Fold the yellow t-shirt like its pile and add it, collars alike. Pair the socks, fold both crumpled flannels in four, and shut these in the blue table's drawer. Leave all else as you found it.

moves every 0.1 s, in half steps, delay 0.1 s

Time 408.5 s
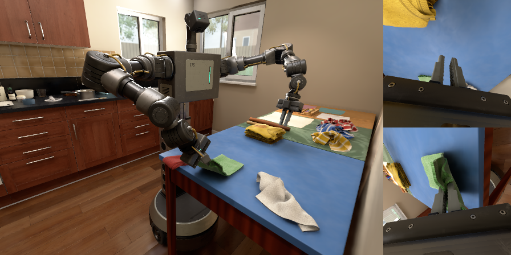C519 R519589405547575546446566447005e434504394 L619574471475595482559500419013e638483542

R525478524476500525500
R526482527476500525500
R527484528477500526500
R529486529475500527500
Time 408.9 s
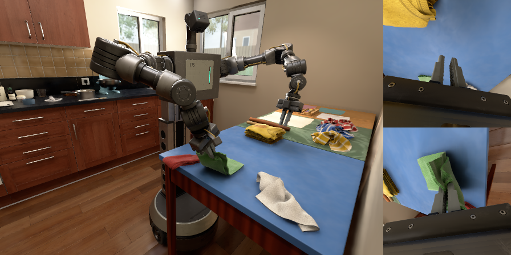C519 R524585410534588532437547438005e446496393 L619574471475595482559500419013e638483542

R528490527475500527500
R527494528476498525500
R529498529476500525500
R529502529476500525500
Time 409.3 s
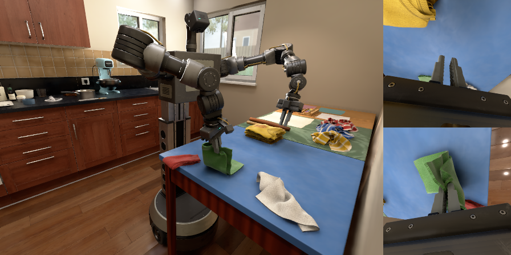C519 R530583415518597518431525432005e465489394 L619574471475595482559500419013e638483542

R527502528476500525500
R527502528476500525500e621468543
R526506527476500525500e623474551
R526510527475500527500e623488556
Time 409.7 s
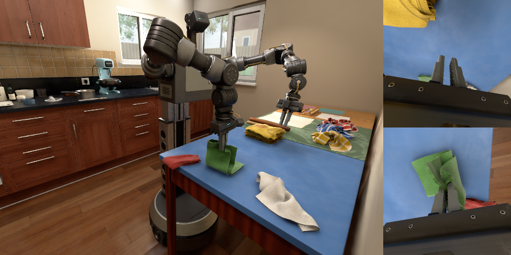C519 R535584421501600502428502430005e488484402 L619574471475595482559500419013e638483542

R525514524475500527500e618502560
R523518523476500525500e612510566
R520522521476500525500e609512575
R518522520476498525500e605508585
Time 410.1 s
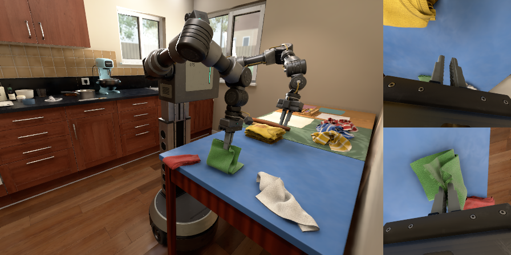C519 R540587426484598486430479432005e510485414 L619574471475595482559500419013e638483542

R517522518474498524500e604508595
R516524517474500524500
R514530515477500523500
R512536514478500522500
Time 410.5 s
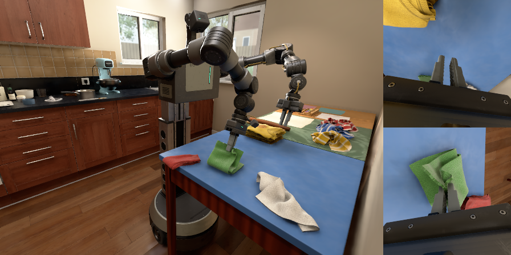C519 R544592429469590470436457437005e528489431 L619574471475595482559500419013e638483542

R511538509482500517500
R506540509485500514500
R504534505489500510500
R502526504493498508500
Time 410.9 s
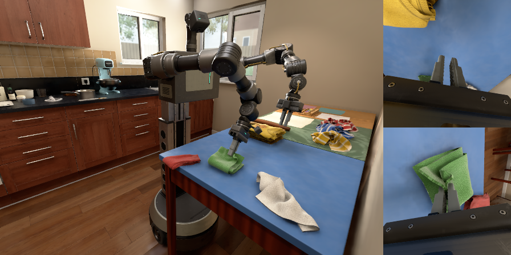C519 R545599431459582460441443443005e536500442 L619574471475595482559500419013e638483542

R502514501
hold
R498500499497500501500
hold
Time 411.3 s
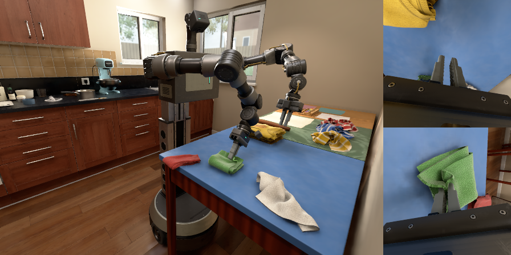C519 R546602431457580458443440444005e538502444 L619574471475595482559500419013e638483542

hold
hold
R500500500500500500517
hold
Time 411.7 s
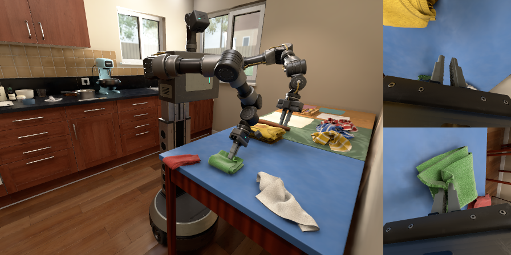C519 R546602431457580458443440444012e538502444 L619574471475595482559500419013e638483542

hold
hold
hold
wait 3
R504498505501500498500
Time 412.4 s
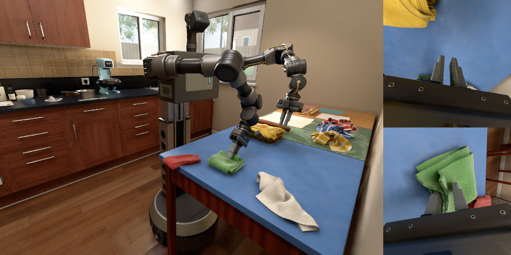C519 R546602431457580458443440444022e538502444 L619574471475595482559500419013e638483542

R510494511505502496500
R519488519510502492500
R525484524513500487500
R527480528517500484500
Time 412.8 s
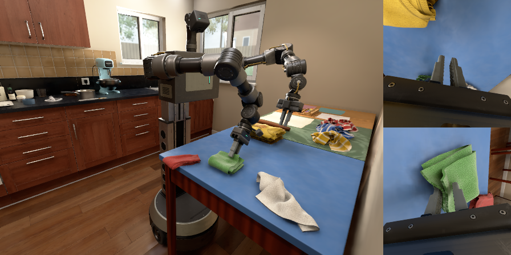C519 R549600435461584462440446441022e537499443 L619574471475595482559500419013e638483542

R526478527519500481500
R517474518520502479500
R506470506522504476500
R494466494523504477500
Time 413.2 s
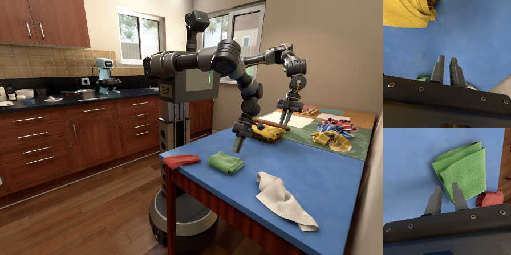C519 R553595438473593474433462436022e530492434 L619574471475595482559500419013e638483542

R488468488523504477500
R485480486520506479500e432472431
R483492485516508482500
R482498484513508487500
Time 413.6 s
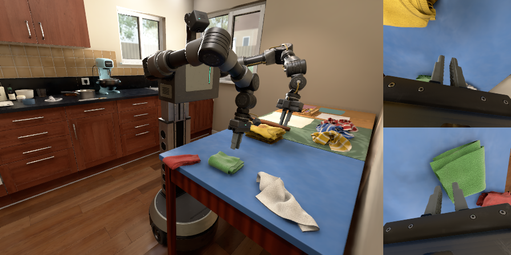C519 R550591436486598487426481435022e517486420 L619574471475595482559500419013e638483542

R478500482512508488500
R473502479512508488500
R470502477510508487500
R469500479509506489500
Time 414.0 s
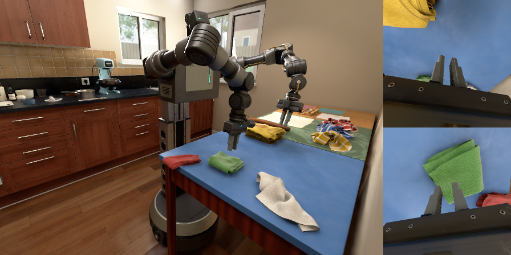C519 R545591432494600495422492438022e506487410 L619574471475595482559500419013e638483542

R472500481508506491500
R481500486507504492500
R486500489505504496500
R492500493
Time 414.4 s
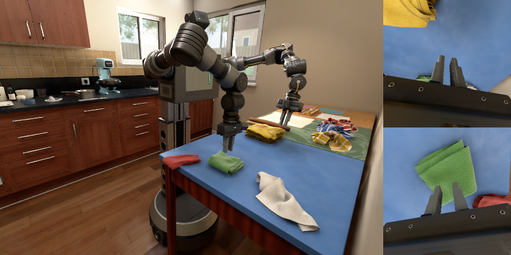C519 R541591429499600500420499441022e496488404 L619574471475595482559500419013e638483542

hold
hold
hold
R499500502500494500528
R501500503500486500500
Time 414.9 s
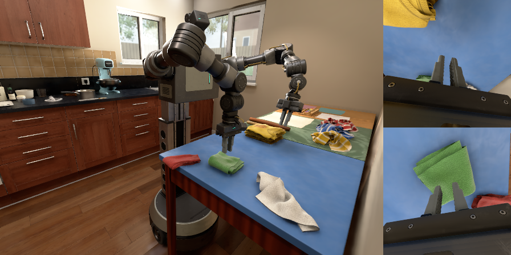C519 R540591428499600500420500440022e496488404 L619574471475595482559500419013e638483542

R502500504501476498500
R504500505501470498500
R503500507500466500500
R503500507500464500500
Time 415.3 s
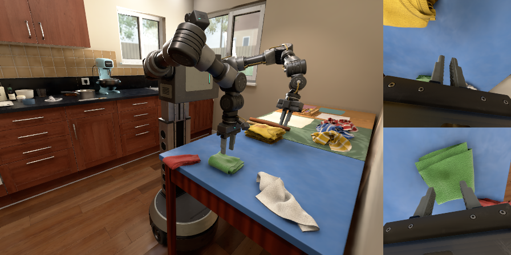C519 R541591429500600501433500426050e497487405 L619574471475595482559500419013e638483542

R501500505500466500500
R501500505500466500500e509490508
R503500507500466500500
R506500506500466500500
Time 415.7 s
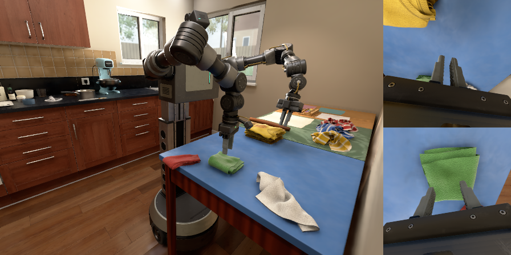C519 R542591430500600500452500412050e498486406 L619574471475595482559500419013e638483542

R504502505500466500500
R502502504500464500500
R502502504500464500500
R504500505501466498500
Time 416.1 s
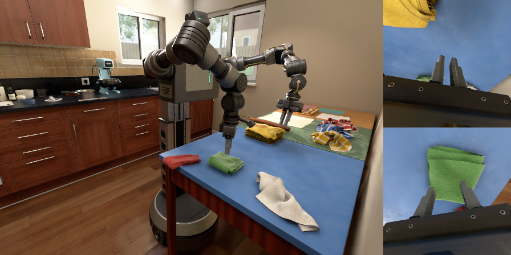C519 R542592431499600500474500403050e500485407 L619574471475595482559500419013e638483542

R503500507501466498500
R503502507500466500500
R502502504498466499500
R504502505498466499500
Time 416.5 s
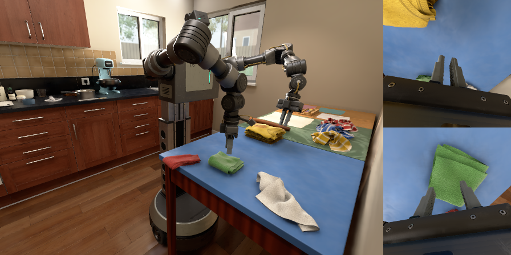C519 R543592432500600500497500400050e501485408 L619574471475595482559500419013e638483542

R502502504500466500500
R502504504500466500500e509492508
R502504504500466500500
R504502505500466500500
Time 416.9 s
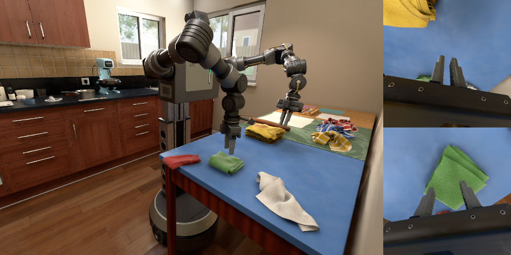C519 R544593433500600500520500402050e502484409 L619574471475595482559500419013e638483542

R504504505500466500500
R502508504500466500500e503510499
R502512504500466500500e500526493
R502516504500466500500
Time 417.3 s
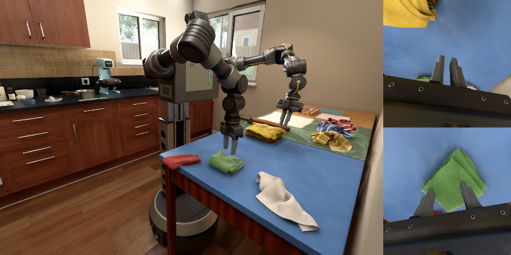C519 R544594434500600500543500410050e503486409 L619574471475595482559500419013e638483542

R503518502500466500500
R502520504500466500500
R504518505500470500500
R502516504500474500500
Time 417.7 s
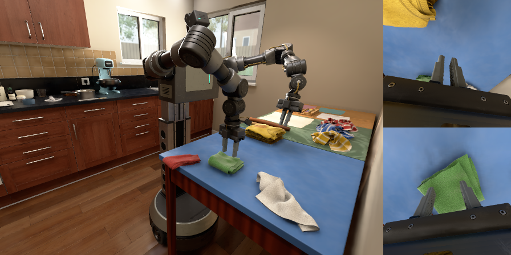C519 R545598435500600500562500421050e505489409 L619574471475595482559500419013e638483542

R502512501500480500500
R502510501500486500500
R502506501500492500500
hold
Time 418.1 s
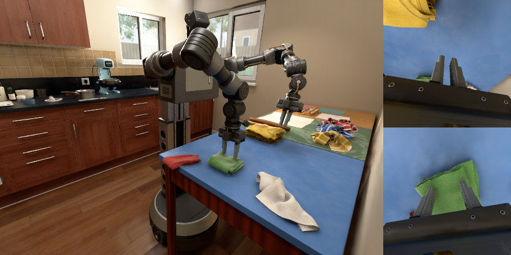C519 R545600435500600500570500428050e506490410 L619574471475595482559500419013e638483542

hold
hold
R498504499
R498508499e496512495
R500512500e495520492
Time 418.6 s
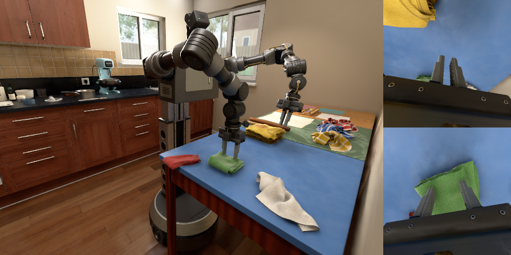C519 R545601435500600500570500429050e506491409 L619574471475595482559500419013e638483542

R500512500e495522492
R500512500e495522492
R499514502e495518492
R500512500e499512497
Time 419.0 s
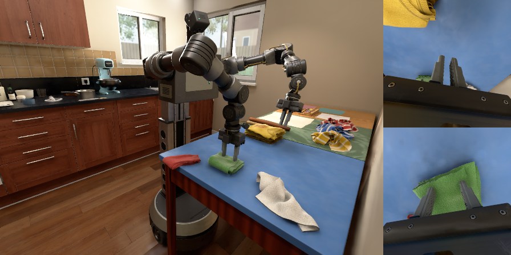C519 R545603435500600500570500429050e505496408 L619574471475595482559500419013e638483542

R500512500e499508497
R500514500e499510497
R500514500e499510497
R500500500
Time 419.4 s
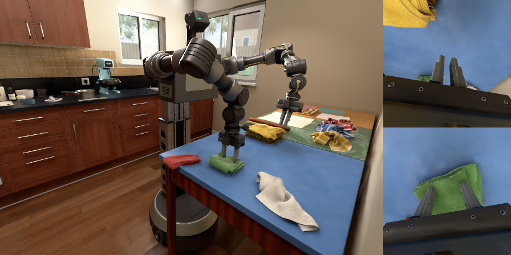C519 R545605435500600500570500429050e505497408 L619574471475595482559500419013e638483542

hold
hold
hold
hold
hold
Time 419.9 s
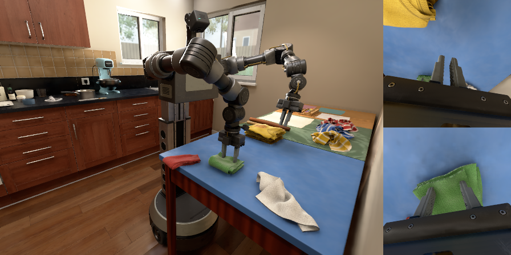C519 R545605435500600500570500429050e505497408 L619574471475595482559500419013e638483542

hold
R497502505501504498500
R496502514501510498500
R493502526500518500500
R493502538500524500500
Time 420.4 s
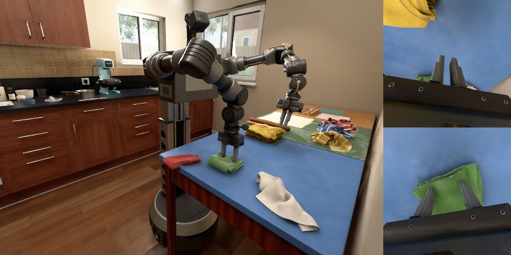C519 R545605437500600500566500425050e506497408 L619574471475595482559500419013e638483542

R491502546500528500500
R491502546500528500500
R489502545500530500500
R489502542502530501500
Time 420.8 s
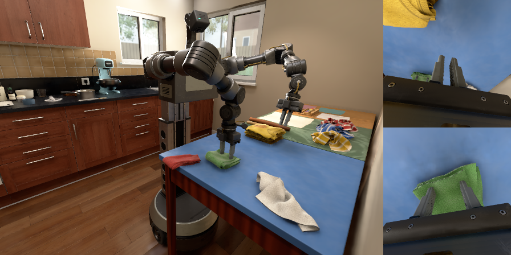C519 R543605445501600500550499414050e508499410 L619574471475595482559500419013e638483542

R486502538502530501500
R484502535500530500500
R481502531500530500500
R479504527502530501500
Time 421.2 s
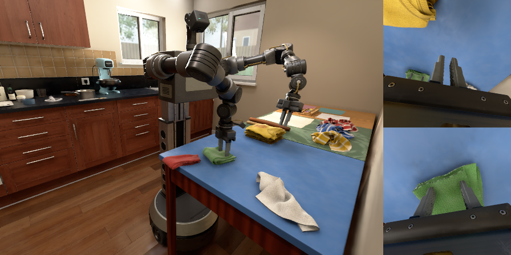C519 R541605452501600500532499405050e510501411 L619574471475595482559500419013e638483542

R479502523502530501500
R479502520501530503500
R479502520502530504500
R480502518502530504500
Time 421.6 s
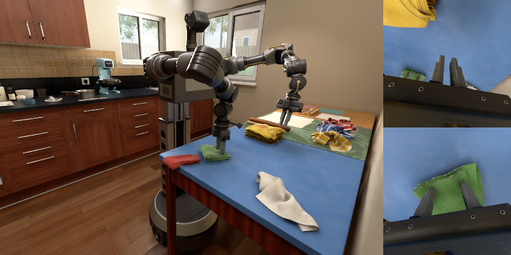C519 R537605456499600500512501401050e511502412 L619574471475595482559500419013e638483542

R481502516502530504500
R481502516502530504500
R482502517502530504500
R481502519501530505500
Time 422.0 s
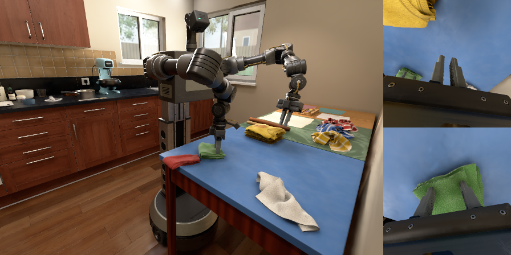C519 R534605459498600502492502400050e511504411 L619574471475595482559500419013e638483542

R481502519501530505500
R480502518502530504500
R480502518501530503500
R480502518501528503500
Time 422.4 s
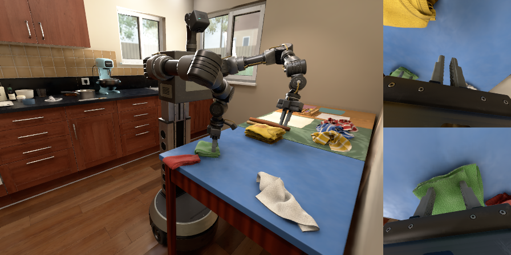C519 R530605462496600503473502404050e511505412 L619574471475595482559500419013e638483542

R479500520502530504500
R477500523502530504500
R474500524501530505500
R471502525501528505500
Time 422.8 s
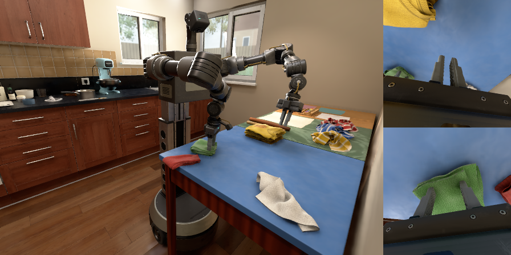C519 R526604466494600505454502411050e512507412 L619574471475595482559500419013e638483542

R468500525503526507500
R463500527503526507500
R457498528502526508500
R453498528502526508500
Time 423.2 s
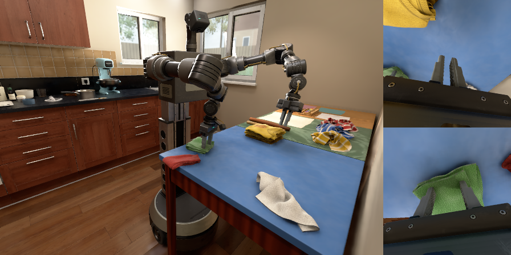C519 R519604471491599508439501421050e513508413 L619574471475595482559500419013e638483542

R454498526502524508500
R458498523503520507500
R466498517501516505500
R476498513502512504500
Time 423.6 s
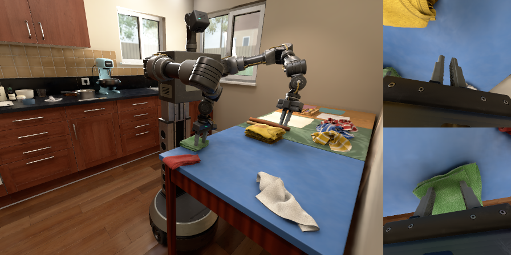C519 R511604476488599511428499430050e513510413 L619574471475595482559500419013e638483542

R485500510501508503500
R492500505
hold
hold
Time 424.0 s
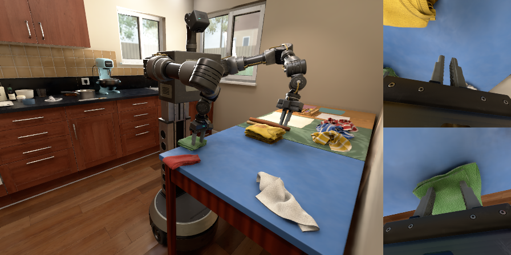C519 R509603477488599511426498433050e513511414 L619574471475595482559500419013e638483542

R501498498500500500490
R503482495500500500490
R509464489503500499490
R517446480
R523438470501500498504
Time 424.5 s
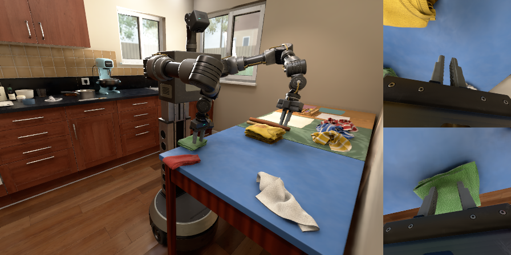C519 R510599475488599512426499433040e511505411 L619574471475595482559500419013e638483542

R528450461494500494500
R535472453488500488500
R544486443483500482500
R550492432477500479500e492468498
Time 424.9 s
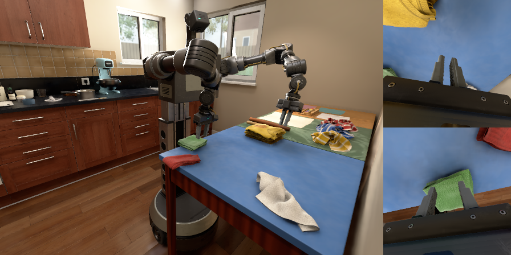C519 R517591467493600507426500433044e506495409 L619574471475595482559500419013e638483542

R554492425474502477500
R555492421474502477500
R559492419474502477500
R558494416476502478500
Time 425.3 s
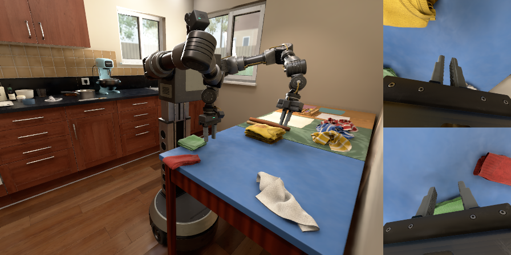C519 R527589452508599491425500434044e504491408 L619574471475595482559500419013e638483542

R557496418476502478500e492488498
R556496419474502477500e501476505
R553494424474502477500e509480512
R550494432474502477500
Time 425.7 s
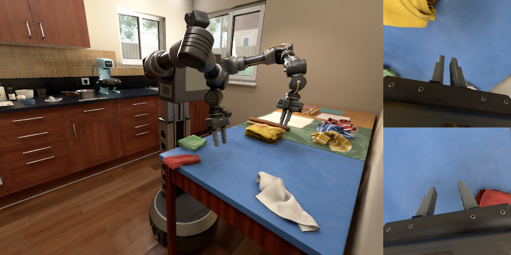C519 R538588436522594475424500435044e504488409 L619574471475595482559500419013e638483542

R543496440474502477500
R541498443474500477500
R537504447474500477500
R536510452474502477500
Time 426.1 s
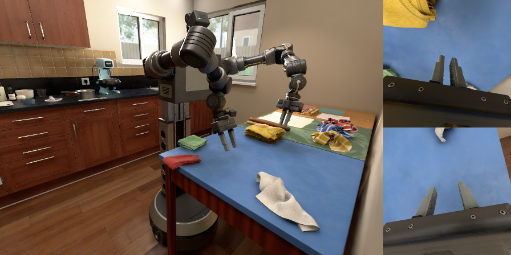C519 R547587424535584459424500435044e505491409 L619574471475595482559500419013e638483542

R535516453473502479500
R534518455473502479500
R533522457474502477500
R529526459474502477500e537554525
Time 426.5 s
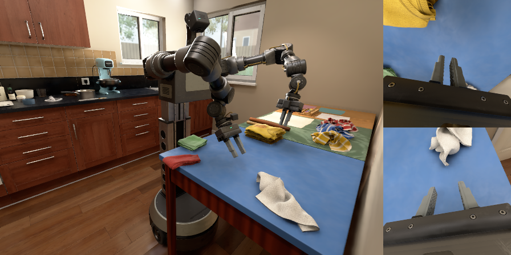C519 R554590415545570445423499436044e511499412 L619574471475595482559500419013e638483542

R528528461474502477500e539560528
R526530464475502480500
R521530473476502481500
R518528478480500483500e540558545
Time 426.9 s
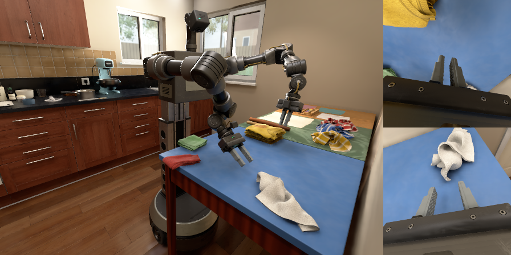C519 R559596407553553433422499438044e517511417 L619574471475595482559500419013e638483542

R513522487487500487500e543534549
R509514489489500491500e543518545
R506508494e525510529
hold
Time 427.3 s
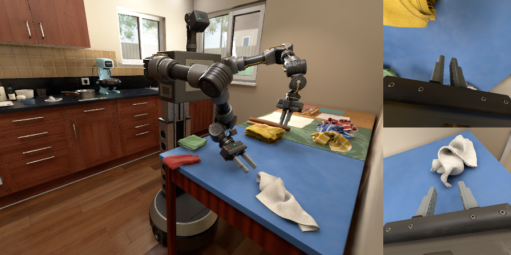C519 R562599405557542429422500437044e524516425 L619574471475595482559500419013e638483542

hold
hold
hold
R499500502
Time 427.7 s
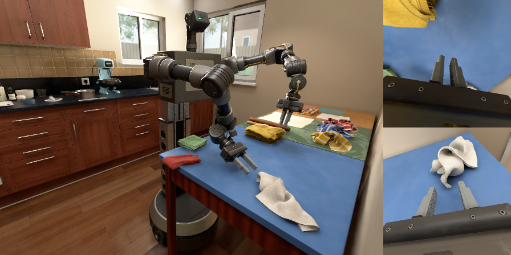C519 R562600404557541429422500438044e525516425 L619574471475595482559500419013e638483542

hold
R504504498
R508506491498500499500e495500492
R515510483e488496486
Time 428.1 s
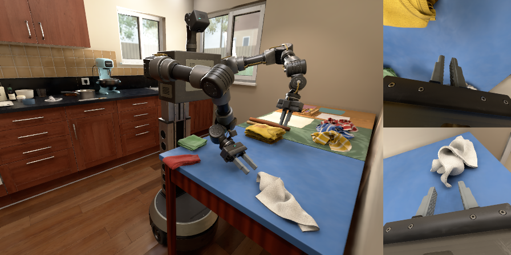C519 R562600404557541429422500438044e524516425 L619574471475595482559500419013e638483542

R520514479e481492477
R523514474501500498500e478486475
R522514476e477490477
R520512479e477494479
